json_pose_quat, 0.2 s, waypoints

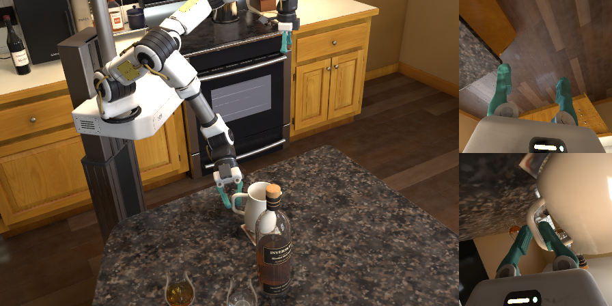R 483 -366 95, 39 -73 -57, 92 34 20, 11. L 496 290 307, 0 0 -100, 0 100 0, 72. Camera 810 -1297 890, -28 79 -54, 95 30 -5
{"right": {"position": [0.483, -0.366, 0.095], "rotation": [0.425, 0.544, 0.699, -0.190], "gripper": 0.011}, "left": {"position": [0.496, 0.290, 0.307], "rotation": [0.001, 0.000, -1.000, 0.000], "gripper": 0.072}}

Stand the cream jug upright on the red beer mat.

{"right": {"position": [0.483, -0.367, 0.082], "rotation": [0.427, 0.545, 0.697, -0.187], "gripper": 0.000}, "left": {"position": [0.495, 0.290, 0.307], "rotation": [0.000, 0.000, -1.000, 0.000]}}
